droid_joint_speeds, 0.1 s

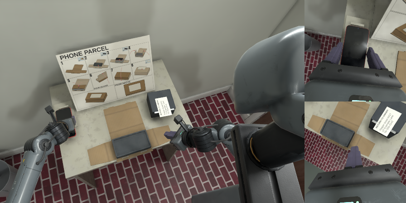R joints 14 18 -36 118 -76 -58 -110, 381 17 944, 33 47 -82, 82 -57 0, 0. L joints -16 47 2 102 -32 -46 -104, 459 485 858, 54 19 -82, 34 -94 0, 71. Torso joints 500. Base. Camera 94 154 1826, 45 -7 -89, 0 -100 8

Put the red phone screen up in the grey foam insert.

[0.00, -0.01, 0.00, 0.00, 0.00, 0.00, 0.00, 1.00, -0.61, 0.15, 0.12, 0.55, 0.15, 0.14, -0.09, 0.34, 0.000, 0.000, 0.000, 0.00]
